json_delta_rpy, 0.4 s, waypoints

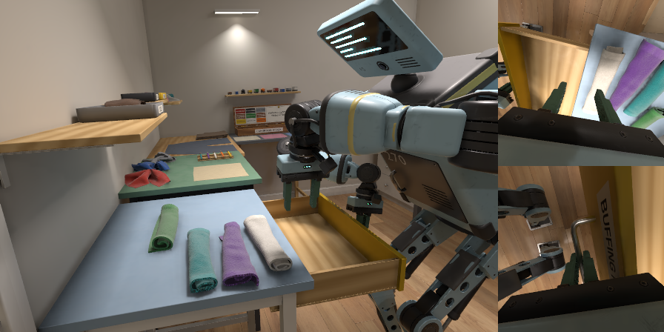R 220 -59 667, 19 16 -97, 98 1 20, 10. L 519 150 895, 1 -17 -99, 100 0 1, 53. Base. Camera 749 766 1162, -17 -95 -25, -98 19 -5

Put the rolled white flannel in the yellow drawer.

{"right": {"position": {"x": -2.7, "y": 0.1, "z": 2.1}, "rotation": {"roll": -1.0, "pitch": 1.5, "yaw": -1.0}, "grip": 0.21}, "left": {"position": {"x": 0.0, "y": 0.0, "z": -0.1}}}
